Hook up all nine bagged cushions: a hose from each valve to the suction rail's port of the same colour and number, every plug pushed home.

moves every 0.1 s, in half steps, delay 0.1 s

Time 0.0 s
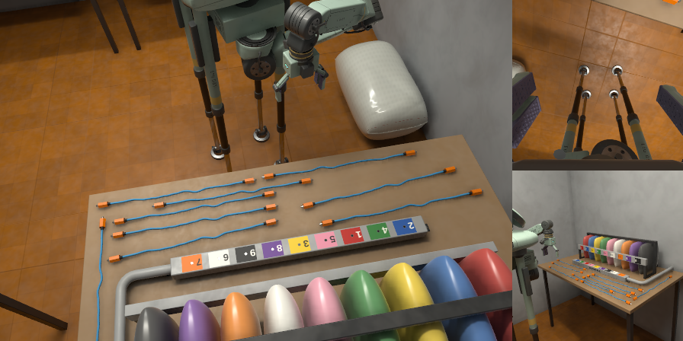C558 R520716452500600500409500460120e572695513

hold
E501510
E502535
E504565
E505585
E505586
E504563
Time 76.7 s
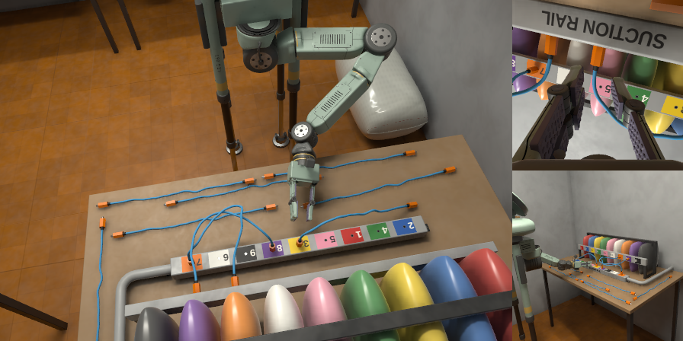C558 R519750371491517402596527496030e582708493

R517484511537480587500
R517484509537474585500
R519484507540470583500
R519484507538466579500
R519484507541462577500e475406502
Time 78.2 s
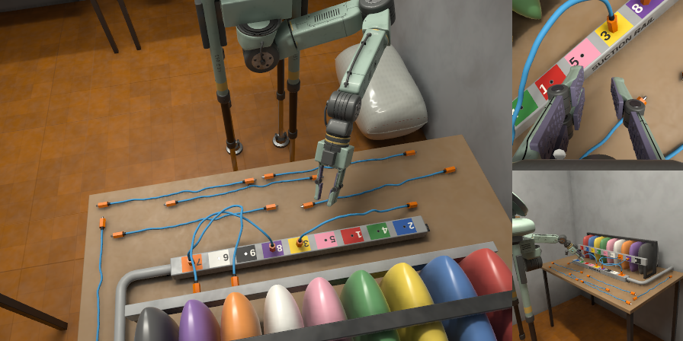C558 R536738378482580443409508540030e578684498

R536494506542426545500e496490471
R540496504540424541500e498496471
R544498505541420537500e499500469
R548500505541418533500e499500469
R554502506540418529500e495492469
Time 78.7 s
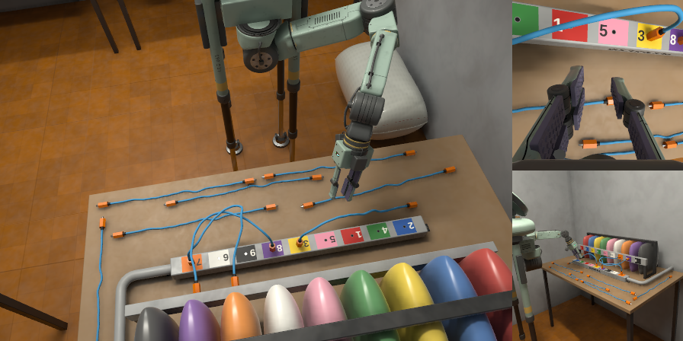C558 R545737380482590461408470474029e577683492

R558502505538416526500e499502469
R566504504537412522500
R576506506535410520500e499506469
R590504506534412515500e498508471
R604506508532410513500e494500471
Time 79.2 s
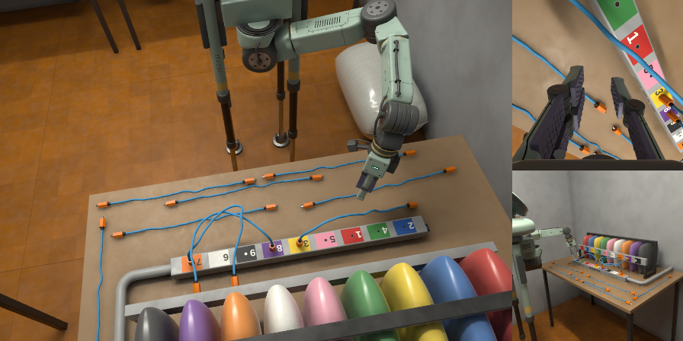C558 R564737382482597482473478406030e577684482

R614508508527416510500e492494470
R620512507521426507500e494502471
R613534505516440504500e500520472
R594564505510454502500e506534477
R560576503504474501500e508538487
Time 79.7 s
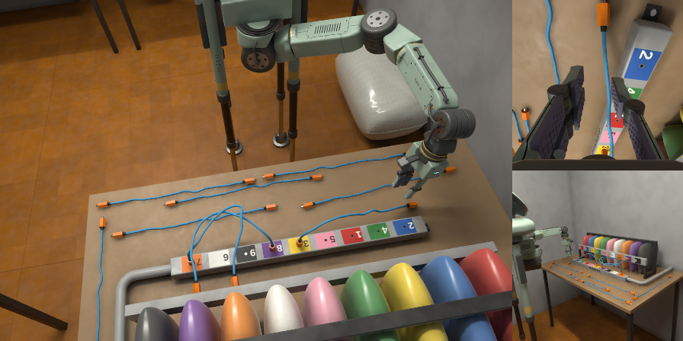C558 R594743384482598491540499408030e576687474

R530566503502490498500
R508538499
R500514498
R500502500
hold
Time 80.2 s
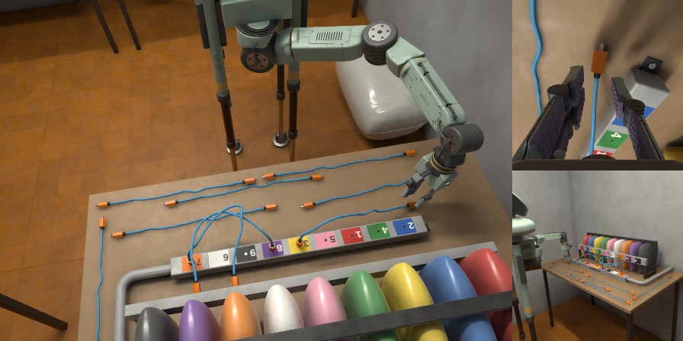C558 R600754384483598491547500412030e577692473

hold
hold
R498510498497510504500
R496520497497520508500
R496536497497520508500
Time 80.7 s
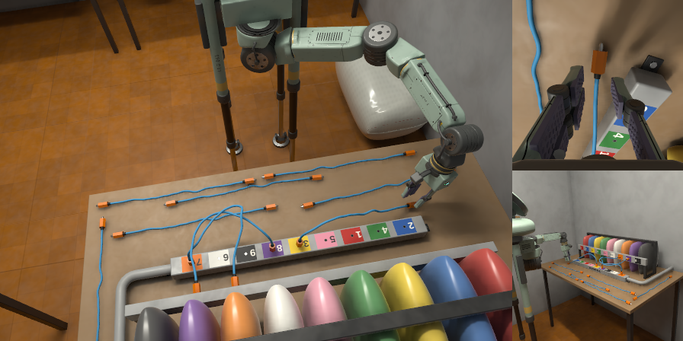C558 R600756384480598491541500409030e577694472

R498546498497516506500
R500542500497510504500
R500526500
R498512500
hold
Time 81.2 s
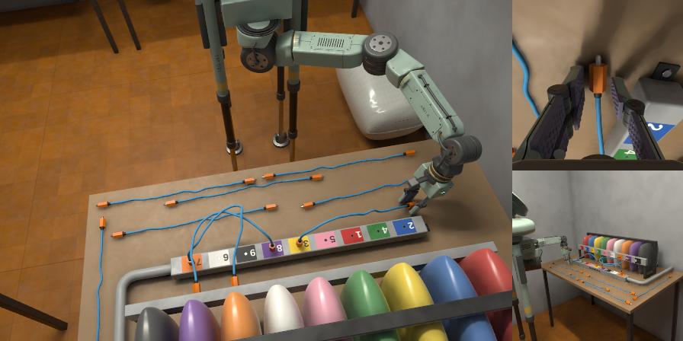C558 R599764383476597491533500406030e578700472

R500500500
hold
hold
hold
R500500500500500500470
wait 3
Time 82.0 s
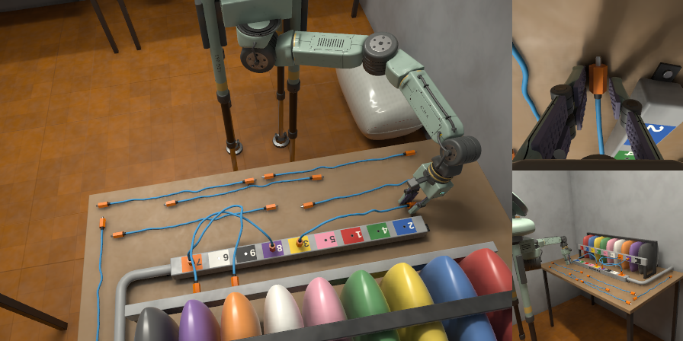C558 R599765383476597491533500406018e578701472

hold
hold
hold
hold
hold
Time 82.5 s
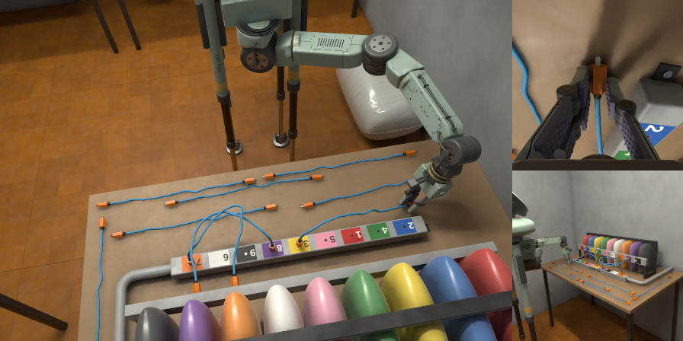C558 R599765383476597491533500406016e578701472

hold
R500472500500502498500e496478499
R498440502500508498500e492460499
R493404507499526494500
R490388513500544490500
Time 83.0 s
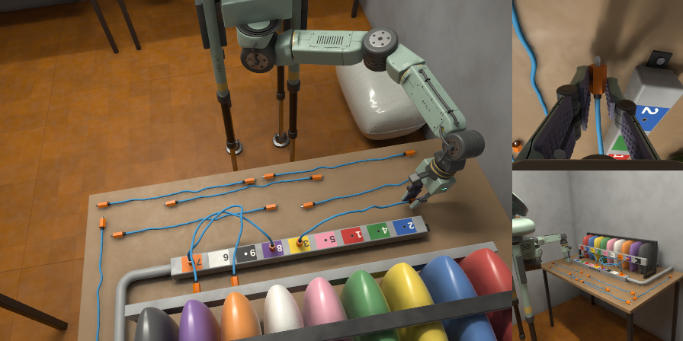C558 R599756384477597492529499404016e578696471

R485380520500558486500e483434503
R477384521499564484500e483432507
R466388511499570482500e477434503
R454394495501574482500
R439414464501576480500
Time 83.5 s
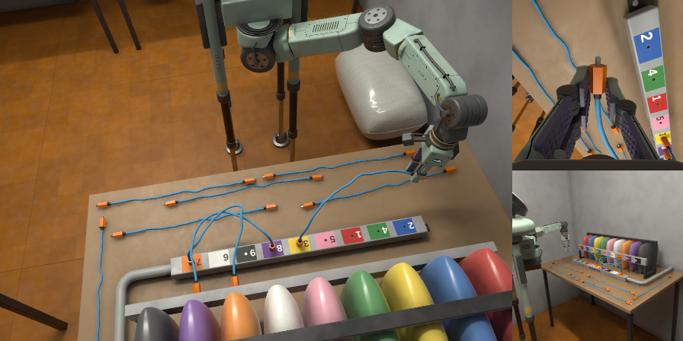C558 R593725387490600500472497404016e573680473

R429440434499576482500
R425464411499576482500e461480427
R426480401499574480500e456486420
R427490400497570479500e455494422
R429500400497568483500e456506428
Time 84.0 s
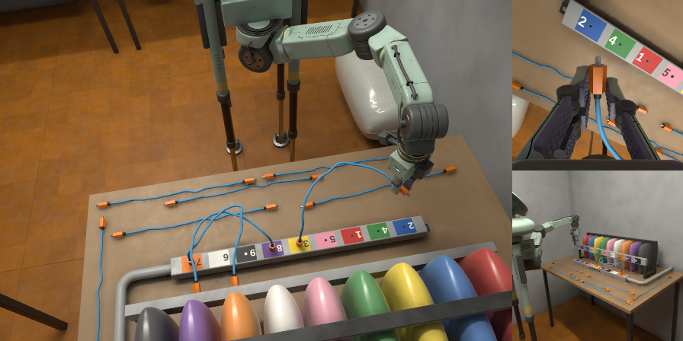C558 R574713368509600500417507444016e564672458

R443532412496560485500e469518440
R457566423496552485500e483532451
R479594438497532491500e496546463
R496602451e499550467
R506572460
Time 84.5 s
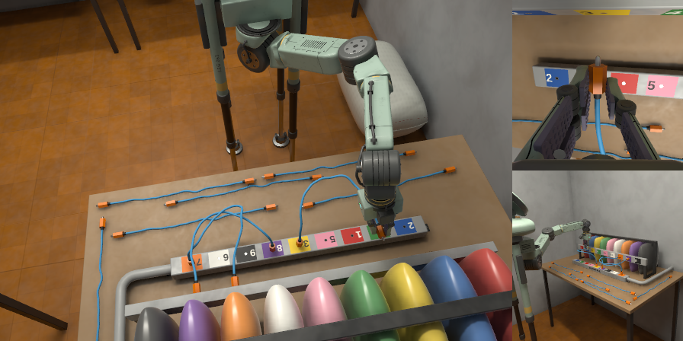C558 R562730346518598493403517484016e556681440

R507532469
R505510481
hold
hold
hold
